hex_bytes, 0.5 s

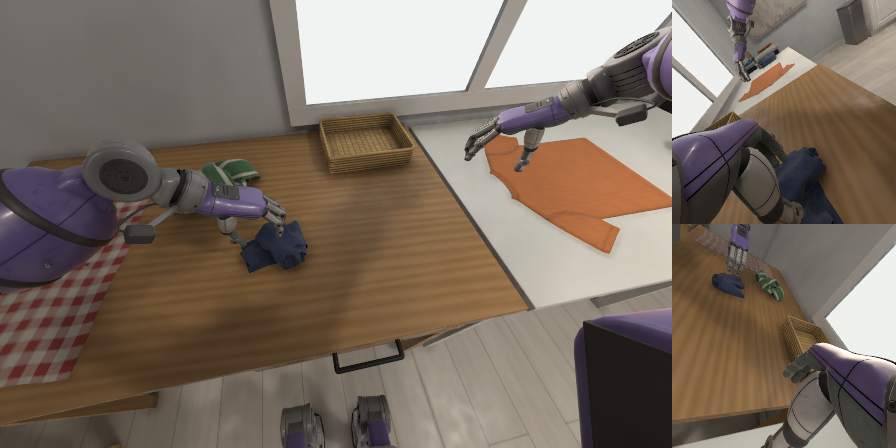R 360 327 418, 0 100 0, -91 0 42, 90, tips 15 -6 124, 21 100 125, 4 99 125, -12 100 121. L -152 376 245, 5 100 1, -94 5 -34, 56, tips 15 -11 124, 21 -82 125, 4 -82 126, -13 -82 122. Base. Head -6 54. Camera 1259, 0 81 59, 100 0 0

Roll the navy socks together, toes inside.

8008008008008008000E18008008008008008008008008008008008007EE5FD78D30F8007FD6AF800800800800800800800800800800800800800800800800800
